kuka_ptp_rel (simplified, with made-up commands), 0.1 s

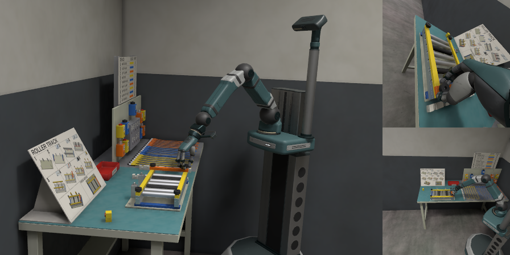R joints -9 40 95 8 -1, 685 119 95, 0 -1 -100, 98 17 0, 24, tips 15 25 124, 24 63 125, 7 65 126. Torso joints 645. Base. Camera 1641 1639 628, -53 -83 -19, -84 53 4

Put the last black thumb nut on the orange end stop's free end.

GRIP(36.4)
SET_index({index_x 0.0, index_y 2.7, index_z -0.1})
SET_middle({middle_x 0.1, middle_y 2.0, middle_z 0.0})
